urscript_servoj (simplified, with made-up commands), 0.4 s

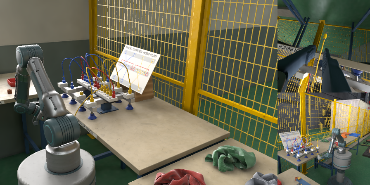R joints -104 42 112 -59 69 155, 118 468 829, 85 -8 -53, 10 100 1, 24. Torso joints 83. Base. Camera -186 -1117 1599, 44 83 -34, 89 -45 4
servoj([-1.8178, 0.7399, 1.9562, -1.0311, 1.2082, 2.7042])
rq_move(187)
set_torso([0.083])
set_base([0.000, 0.000, 0.0000])

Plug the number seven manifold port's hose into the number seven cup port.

servoj([-1.7815, 0.6845, 1.9988, -0.9976, 1.0910, 2.5733])
set_base([0.000, 0.000, -0.0001])
